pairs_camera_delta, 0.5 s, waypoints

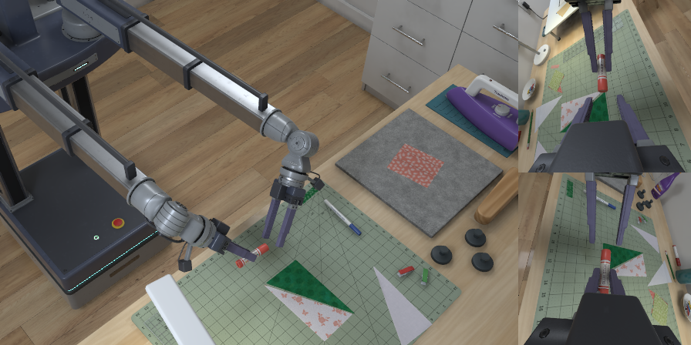R -27 194 1468, 66 40 63, 56 29 -77, 18. L 34 158 1502, -29 95 14, -58 -29 76, 45. Camera 1348, 3 -64 -76

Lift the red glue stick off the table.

R: position x=+0 y=-1 z=+0 rotation rx=-0.2 ry=-0.2 rz=-0.3 grip=-18 | L: position x=+0 y=+1 z=-1 rotation rx=-0.2 ry=+0.3 rz=+0.3 grip=-2
